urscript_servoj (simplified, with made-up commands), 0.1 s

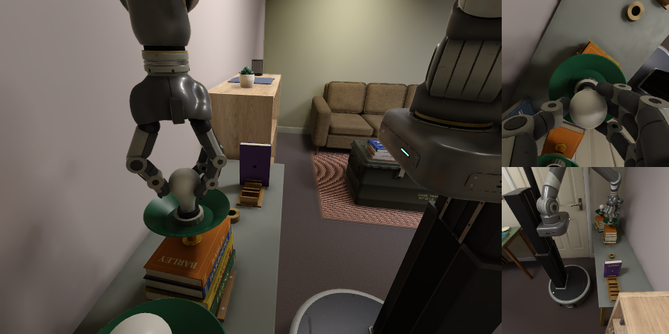R joints -60 38 -50 104 18 64 125, 555 201 296, 0 0 -100, -85 -53 0, 48, tips 0 -33 176, 30 23 176, 0 38 179, -30 23 176. Torso joints 903. Base. Camera 385 532 510, 13 -88 -46, -99 -16 2
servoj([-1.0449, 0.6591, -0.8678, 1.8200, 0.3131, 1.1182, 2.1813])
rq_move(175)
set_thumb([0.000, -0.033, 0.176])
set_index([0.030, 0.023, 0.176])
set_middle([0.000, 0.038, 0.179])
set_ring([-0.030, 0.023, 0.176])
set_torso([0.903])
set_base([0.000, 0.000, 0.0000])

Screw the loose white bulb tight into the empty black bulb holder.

servoj([-1.0932, 0.6866, -0.9392, 1.8301, 0.3605, 1.1442, 2.3908])
rq_move(170)
set_thumb([0.000, -0.035, 0.176])
set_index([0.030, 0.025, 0.176])
set_middle([0.000, 0.040, 0.179])
set_ring([-0.030, 0.025, 0.176])
set_base([0.000, 0.000, -0.0001])
